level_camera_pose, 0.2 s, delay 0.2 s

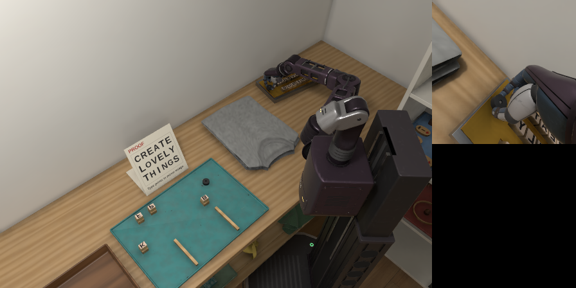R 252 1201 1369, 0 100 1, -70 0 71, 11, tips 11 21 104, 13 52 106, 5 37 61, -8 34 54, -18 33 49. Base. Camera 1246, 0 76 65, 100 -1 0
R563800592500600501430500571011t500500500i500500500m500500500r500500500l500500500 B500500500

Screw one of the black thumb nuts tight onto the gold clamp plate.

R563801592500600500456500590000t507540480i508464476m500500496r500500497l501500498
